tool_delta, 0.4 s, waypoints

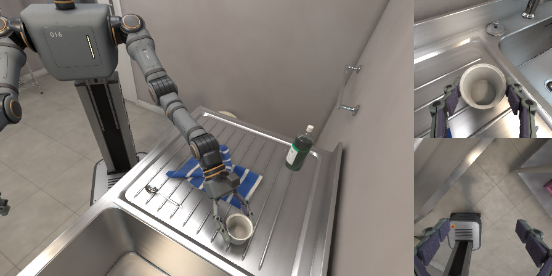R -540 540 278, 0 100 0, -96 0 -28, 106. L 110 558 275, 41 60 -68, -85 0 -52, 68. Camera 601, 3 67 75, 100 -5 0

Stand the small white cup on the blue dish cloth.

R499500500500500500500 L495461446513501490498
